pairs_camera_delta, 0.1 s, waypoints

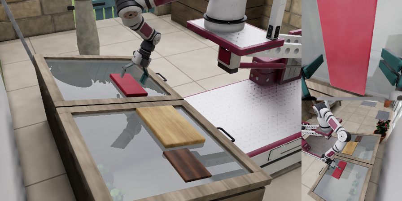R -99 -106 1580, -43 85 29, 78 19 59, 120. Camera 764, -1 -84 -54

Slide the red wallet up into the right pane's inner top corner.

position x=-22 y=+6 z=-9 rotation rx=+0.1 ry=+0.1 rz=+0.1
